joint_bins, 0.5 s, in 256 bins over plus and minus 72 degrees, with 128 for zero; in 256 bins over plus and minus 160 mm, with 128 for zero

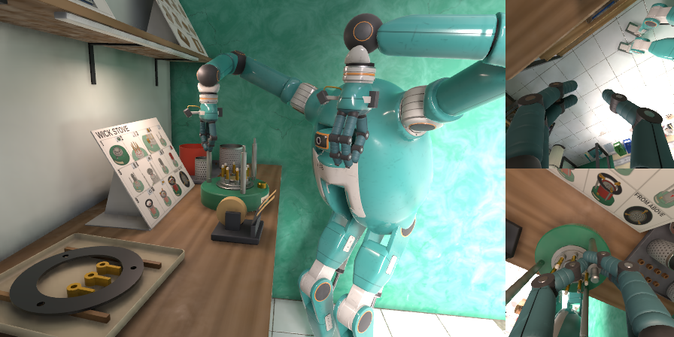R joints 134 82 -111 111 112 -76 143, 457 -269 187, -1 0 -100, -9 -100 0, 0, tips 0 -9 144, 12 -1 143, -12 16 147. L joints 127 93 -87 119 -66 92 -112, 403 287 257, 1 0 -100, -96 -27 -1, 35, tips 0 27 145, 12 -25 146, -12 -25 147. Torso joints 434. Base. Camera 919 722 386, -53 -81 -24, -84 54 4

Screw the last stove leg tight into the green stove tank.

128 128 128 128 128 128 128 23 128 107 137 128 134 128 128 158 141 128 128 128 128 128 128 128 71 128 128 128 128 128 128 128 128 128 128 128 128 128
